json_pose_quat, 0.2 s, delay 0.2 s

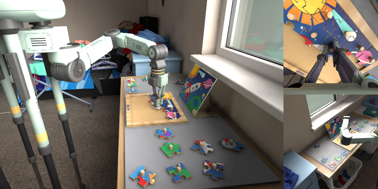R 627 -6 42, 0 0 -100, 66 -75 0, 9. Base. Camera 472 -826 452, 9 91 -41, 99 -11 -3
{"arm": {"position": [0.627, -0.006, 0.042], "rotation": [0.002, 0.936, 0.353, 0.000], "gripper": 0.009}, "base": [0.000, 0.000, 0.000]}

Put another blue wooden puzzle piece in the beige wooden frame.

{"arm": {"position": [0.627, -0.006, 0.041], "gripper": 0.024}}
